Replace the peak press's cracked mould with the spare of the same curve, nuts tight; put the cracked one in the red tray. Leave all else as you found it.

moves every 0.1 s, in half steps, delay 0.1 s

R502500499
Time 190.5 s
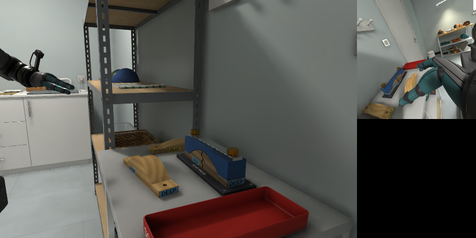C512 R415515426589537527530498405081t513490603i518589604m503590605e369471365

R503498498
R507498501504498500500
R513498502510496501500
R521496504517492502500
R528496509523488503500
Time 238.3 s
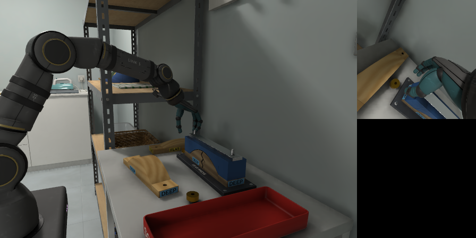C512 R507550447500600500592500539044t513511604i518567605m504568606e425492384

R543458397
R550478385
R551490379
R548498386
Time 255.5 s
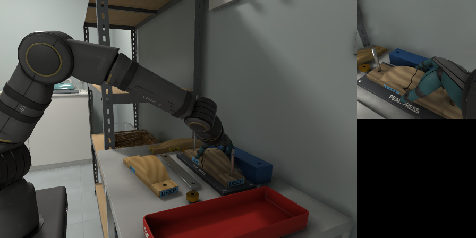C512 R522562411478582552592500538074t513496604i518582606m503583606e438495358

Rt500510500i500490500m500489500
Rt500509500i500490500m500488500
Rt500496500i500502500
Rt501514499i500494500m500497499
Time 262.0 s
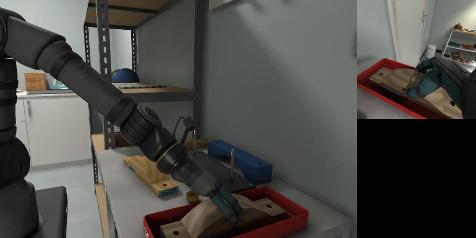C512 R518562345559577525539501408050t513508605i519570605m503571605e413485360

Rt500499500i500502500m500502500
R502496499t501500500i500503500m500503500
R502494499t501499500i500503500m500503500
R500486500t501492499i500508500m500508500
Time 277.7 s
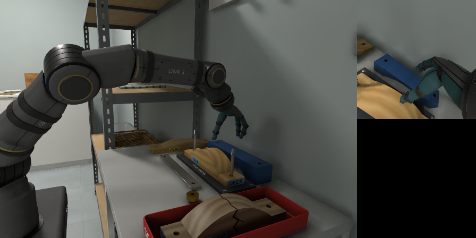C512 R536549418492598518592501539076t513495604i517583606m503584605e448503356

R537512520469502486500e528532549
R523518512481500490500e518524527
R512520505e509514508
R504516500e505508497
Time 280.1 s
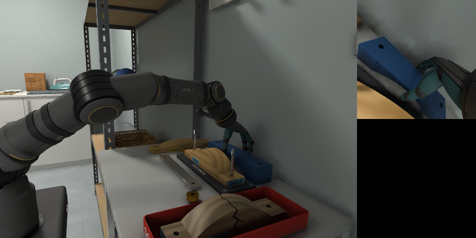C512 R543564421500600500592500538065t513501604i517578606m503579605e457514361

Rt500513500i500490500m500488500
Rt500501500i500497500m500488500
Rt500508500i500497500m500499500
Rt501524497i500488499m500495499
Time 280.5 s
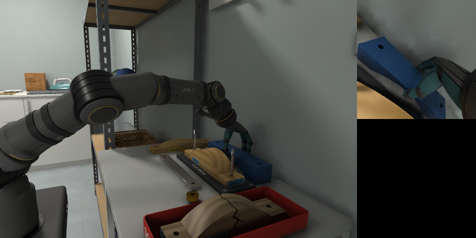C512 R543564421500600500592500538053t513505604i517571606m503570606e457514361

Rt503539490i500480496m501491497
Rt503540489i500477496m501488497
R502496499t503539488i499475495m500485496
R500484500i499474495
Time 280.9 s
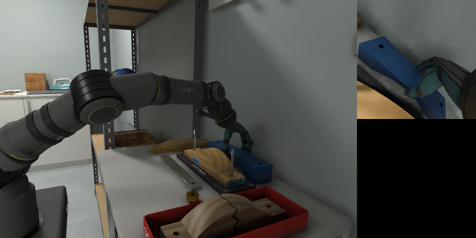C512 R543564421500600500592500538050t513509605i518571605m504572606e457514361

R499468498
R491436496m501485497
R482410492
R467384486
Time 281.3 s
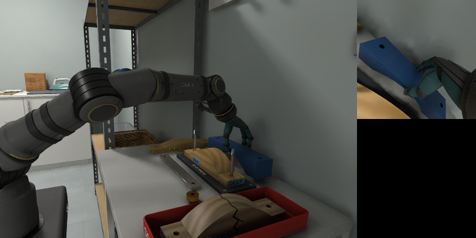C512 R542558420500600500592500538050t513509605i517571605m503572605e456513361

R454376480
R437382474
R425400469
R419428467
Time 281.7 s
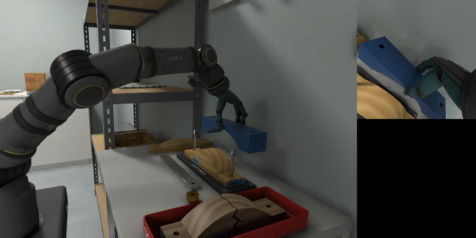C512 R534538417500600500592500538050t513509605i517571605m504572605e450506359

R425458469500500500500
R443486477
R466506485
R485516494
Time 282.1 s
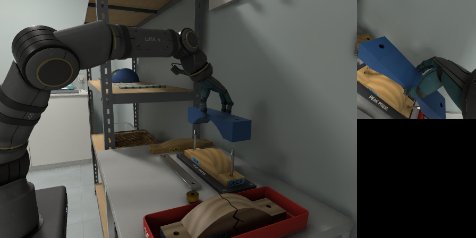C512 R523532412501600500593499538050t513509605i517571605m504572605e439496352

R496520498
R500516500
R502512499
hold
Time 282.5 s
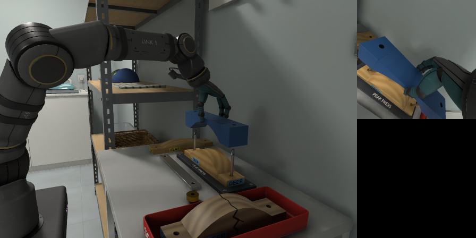C512 R522535412500600500592500538050t513509605i517571605m504572605e438496350

R499500498
hold
hold
hold
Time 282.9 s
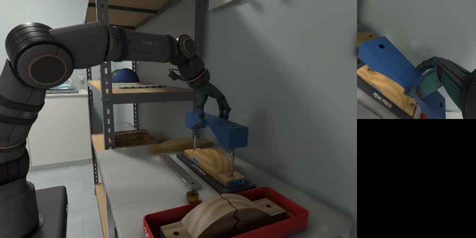C512 R522536412500600500593500538050t513509605i517571605m504572605e437496350

R502500499
R502502499
R502506499
R502506499499498503500
R502508499
R500508500
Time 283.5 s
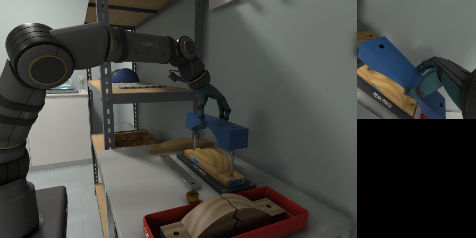C512 R522537412500600500592500538050t513509605i517571605m504572605e438496350

R497506499500500500500
hold
R496500498
R496500498
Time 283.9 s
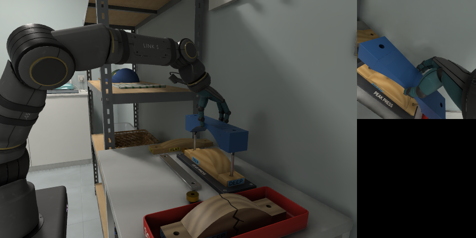C512 R522538412499600500592501539050t513509605i517571605m504572605e438496350

R498502497
R499504498
R500504500
R500504500
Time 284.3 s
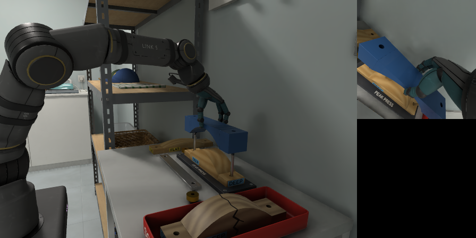C512 R521539412499600500592501539050t513509605i517571605m504572605e438496350

R500502500
hold
hold
hold
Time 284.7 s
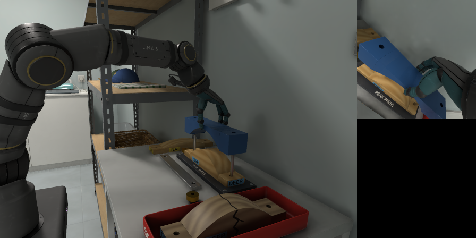C512 R521540412499600500592501539050t513509605i517571605m504572605e438496349

R499498498501500497500
R496502498503500494500
R496506498502500492500
R496512498503500494500
R497518499502500495500
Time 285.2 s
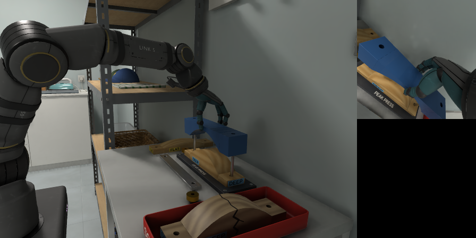C512 R521541412503600501592497539050t513509605i517571605m504572605e436495349

R499520498
R499516498
hold
hold
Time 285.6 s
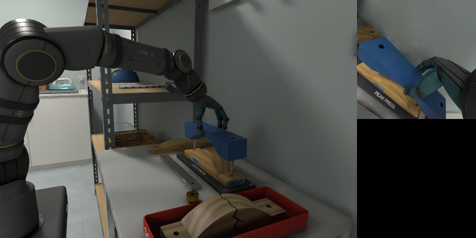C512 R521544412505600502592495539050t513509605i517571605m504572605e435494348

hold
hold
R500506500500500504500
R503518501498500508500
R505534502496500509500
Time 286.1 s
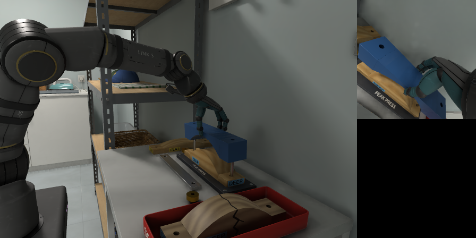C512 R521545412504600502592496539050t513509605i517571605m504572605e435495348

R505548502
R503548501498500505500
R500544500
R500532500
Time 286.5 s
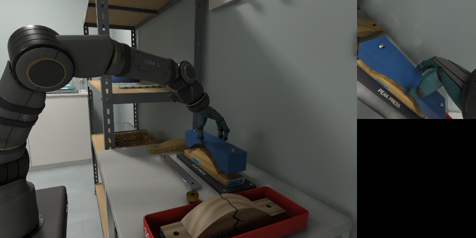C512 R522552412500600500592500539050t513509605i517571605m504572605e439497349

R500520500
R502510499
hold
hold
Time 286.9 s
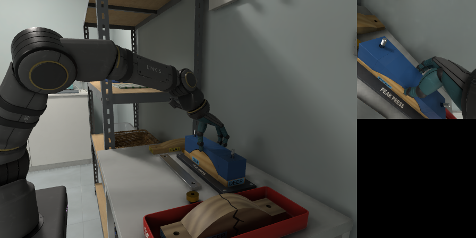C512 R522556412499600500592501539050t513509605i517571605m504572605e440498349

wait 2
Rt501521497i500487499m500492499
Rt500501500i500500501m500499500
R500498500t500499500i500501500m500501500
R500496500t500499500i500502500m500502500
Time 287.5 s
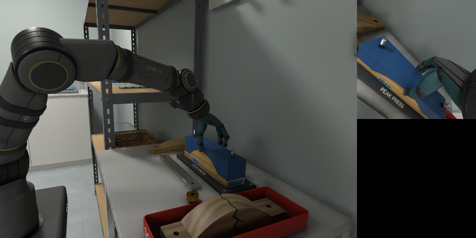C512 R522556412499600500592501539053t513507605i518573606m504573606e440498349

Rt500499500i500502500m500502500
R500494500t500499500i500503500m500503500
R500488500t500491499i500507500m500507500
R497478499t500494500i500505500m500505500
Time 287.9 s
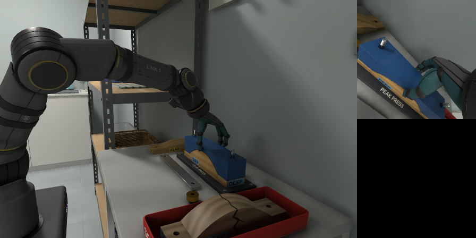C512 R521555412499600500592501539060t513504605i518577606m503577606e440498349

R487464501t500497500i500501500m500501500
R470452501i500497499m500498499e461474504
R436456502t500502500m500498500e433460503
R408472504499500498500i500499500e409450506
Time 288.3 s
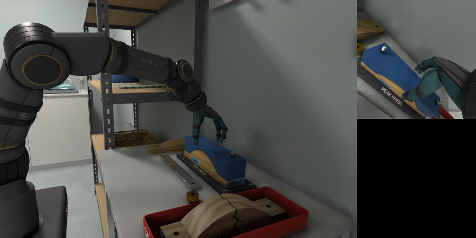C512 R519550412499600500592501539064t513501604i518577605m503578605e437496349

R395500505
R399530504500502500500
R423562502
R449580499
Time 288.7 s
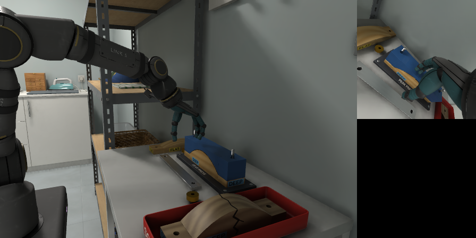C512 R502550413501600500592499538063t513502604i518577606m503577606e422488350

R472578500
R487562498
R496540500
R500524500
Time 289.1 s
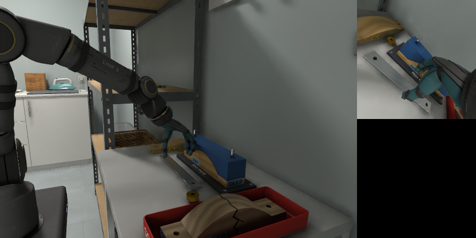C512 R497562413500600500593500538063t513502604i518577606m503577606e417486354

R500512500
hold
hold
R502500499
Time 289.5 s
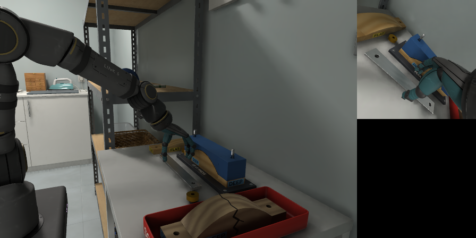C512 R497564413500600500593500538063t513502604i518577606m503577606e418486355

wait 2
R502510499t500506500i500496500m500495500
R502520499t500511500i500490500m500489500
R502534499t500512500i500489500m500488500
R502542499497500499500t500503500i500499500m500499500
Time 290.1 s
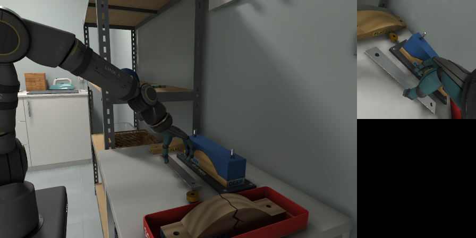C512 R497567413500600500593500538045t513511605i518568606m503568606e419486355

R502540499t500515498i500492499m500495499
R502532499t499502500i500497500m500497500
R502518499500500500500t500509499i500492499m500494499
Rt500496501i501500500m500499500
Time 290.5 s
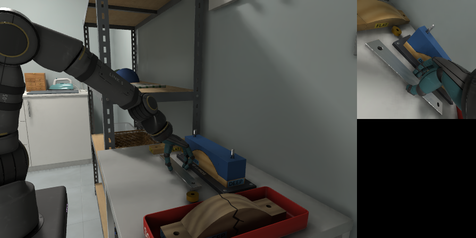C512 R497572413500600499592500538033t513518604i518564605m504564605e421487357

Ri500501500
Rt500495500
Rm500502500
Rt500494500
Rt500505500i500495500m500495500
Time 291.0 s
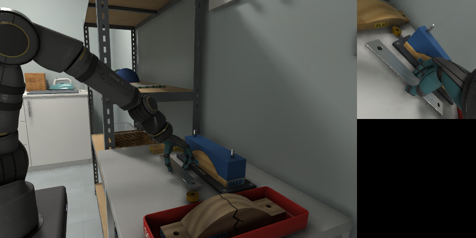C512 R497573413500600500593500538035t513515604i518563605m504563605e422487357

R500506500t500511500i500489500m500489500
Rt500505500i500497500m500499500
Rt501512497i500492498m500499499
Rt502519494i500490497m500496498
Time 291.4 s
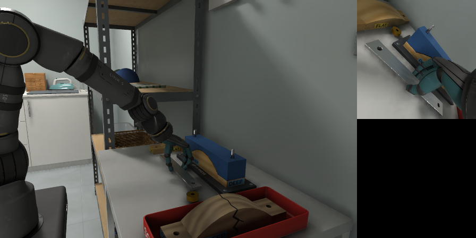C512 R497572413500600500593500538028t512519604i518560605m503559605e422487357

Rt502520494i500489497m500494498
R501500497t502519495i499488497m500492498
R499490498
R502468499
R503442501
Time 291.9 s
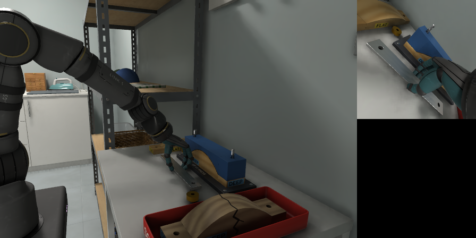C512 R497573413500600499593500538025t513522604i517559605m503559605e421487357

R506420499
R511406499
R518402499
R530406499
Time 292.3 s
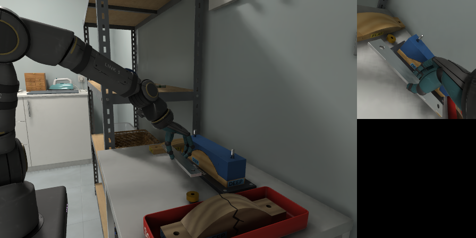C512 R498561413500600499593500538025t513521604i517559605m503559605e418486355

R545418498
R564432498
R579448497
R588458496
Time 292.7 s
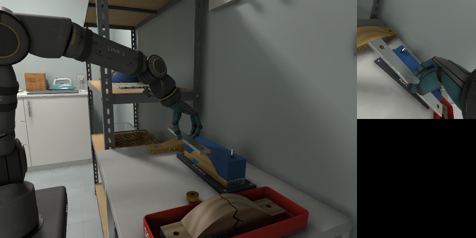C512 R504547413500600499593500538025t513521604i517559605m503559605e421487352

R585470496t500519494
R573480495
R552494498
R530506499
